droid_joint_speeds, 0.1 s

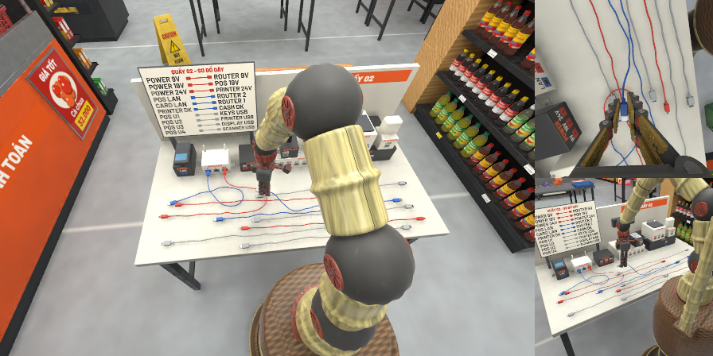R joints 2 12 35 101 1 32 -62, 531 -18 917, 0 1 -100, -85 52 0, 14. Torso joints 253. Base. Camera 45 165 1734, 54 -21 -82, -36 -93 0

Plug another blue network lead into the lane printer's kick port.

[0.49, 0.02, -0.14, -0.15, 0.04, 0.29, 0.19, 1.00, 0.000, 0.000, 0.000, 0.00]
